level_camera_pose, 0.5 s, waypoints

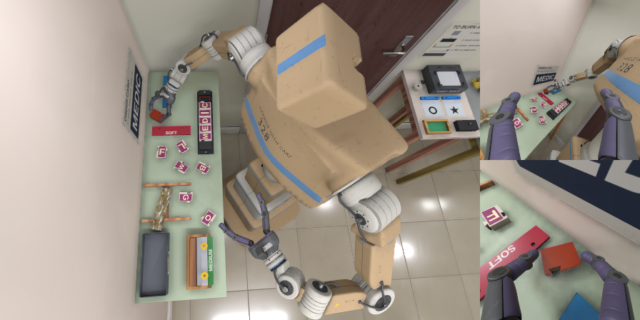R -331 1218 646, -53 68 -50, -68 0 73, 69, tips 0 -43 146, 0 42 147. L 57 821 112, -57 7 82, 73 -42 55, 126, tips 0 75 146, 0 -74 147. Base. Camera 1258, 6 95 32, 100 -7 0
R417804412447568450432500573069t500500500i500500500 L514705278443507582573458555126t500500500i500500500 B500500500

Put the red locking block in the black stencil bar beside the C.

R417808412447569450432500573069
